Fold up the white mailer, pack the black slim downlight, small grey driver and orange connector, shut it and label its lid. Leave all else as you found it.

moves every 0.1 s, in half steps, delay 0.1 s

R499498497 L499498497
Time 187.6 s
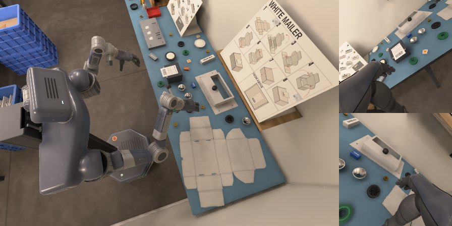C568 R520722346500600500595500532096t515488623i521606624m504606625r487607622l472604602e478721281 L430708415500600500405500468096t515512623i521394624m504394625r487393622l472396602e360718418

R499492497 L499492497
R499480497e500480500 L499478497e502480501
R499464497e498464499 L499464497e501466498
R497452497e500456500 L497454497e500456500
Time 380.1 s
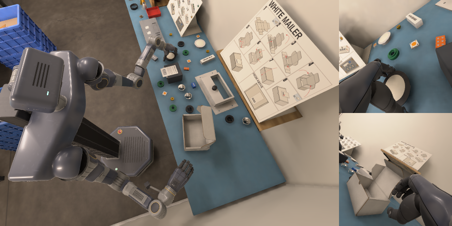C568 R513718264542570557542429557031t515524624i521570625m504570625r487571621l472573609e423738244 L495752474500600500417500445096t515513623i521394624m504394625r488393622l473399604e435726399

Lt500490501i500505501m500505500r500505500l500505503
hold
Lt500492501i500506501m500505500
Lt500494500i500506500m500505500r500504500l500503501
Lt500494500i500505500m500505500
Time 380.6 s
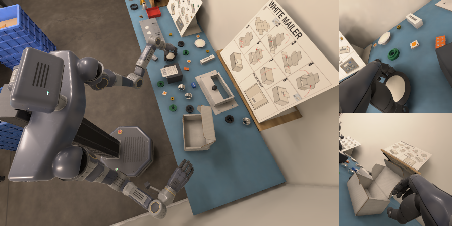C568 R513718264542570557542429557031t515524624i521570625m504570625r487571621l472573609e423738244 L495752474500600500417500445088t515503624i521400625m504400625r488398622l473404606e435726399

Lt500499500i500499500m500505500r500504500l499502501
Lm500505500r500504500l500509502
Lt500493501i500505501m500501500r500507500l500502501
Lt500483501i499510501m500501500
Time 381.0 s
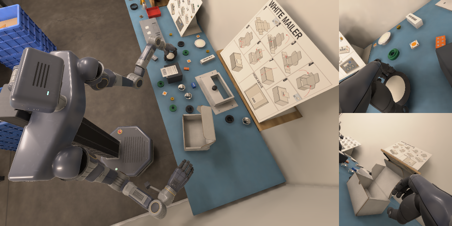C568 R513718264542570557542429557031t515524624i521570625m504570625r487571621l472573609e423738244 L495752474500600500417500445085t515502624i521401625m504404625r488404622l473411609e435726399

Lt500475500i499512501m500503500
Lt501475499i499512501m500506500
hold
Lt500478499i499514501r501503500
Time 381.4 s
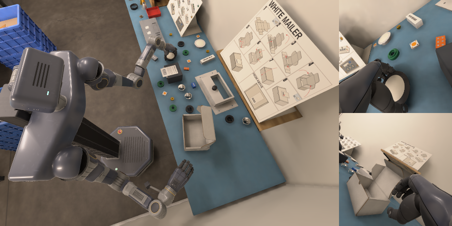C568 R513718264542570557542429557031t515524624i521570625m504570625r487571621l472573609e423738244 L495752474500600500417500445079t515498624i521402625m504404625r487406622l473408608e435726399

hold
Lt500479500
L498484500
L498460500
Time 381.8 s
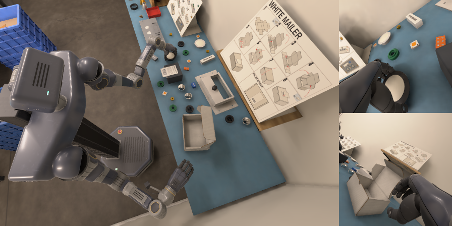C568 R513718264542570557542429557031t515524624i521570625m504570625r487571621l472573609e423738244 L495751474500600500417500445079t515498624i521403625m504405625r488407622l473408608e435726400

L500440482500506500500
L505432448500516500500
L510430427500522498500
L509436416498524498500
